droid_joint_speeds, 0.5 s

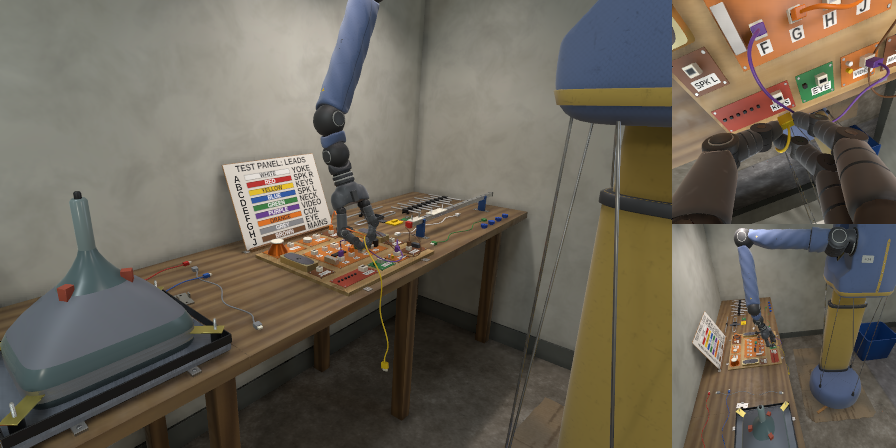R joints 41 97 -105 108 -32 9 -71, 184 -655 829, -12 34 -93, -95 24 21, 0, tips 0 -13 175, 15 19 179, -15 -3 173. Torso joints 922. Base. Camera 960 195 1232, -59 -75 -29, -78 62 0

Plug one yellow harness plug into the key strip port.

[0.00, 0.00, 0.00, 0.00, 0.00, 0.00, 0.00, 1.00, 0.000, 0.000, 0.000, 0.000, 0.000, 0.000, 0.000, 0.000, 0.000, 0.000, 0.000, 0.000, 0.000]
